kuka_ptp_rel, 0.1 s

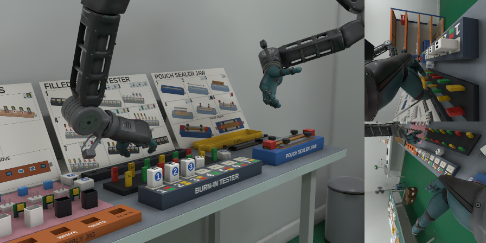R joints -53 16 -16 126 63 -88 18, -13 -20 257, -84 54 2, 38 62 -68, 96, tips 15 -12 123, 21 106 124, 4 106 125, -13 107 122. L joints 38 71 -107 75 -13 66 -33, 233 368 103, 40 -65 -65, 78 61 -14, 28, tips 15 -17 124, 15 -76 126, 6 -43 75, -10 -40 66. Torso joints 594. Base. Camera -470 1259 391, 53 -83 -18, -84 -54 0

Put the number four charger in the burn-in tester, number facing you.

L: PTP_REL {A1 2.64, A2 -1.06, A3 -0.78, A4 -0.69, A5 -4.29, A6 0.71, A7 4.16}
L: GRIP(27.5)
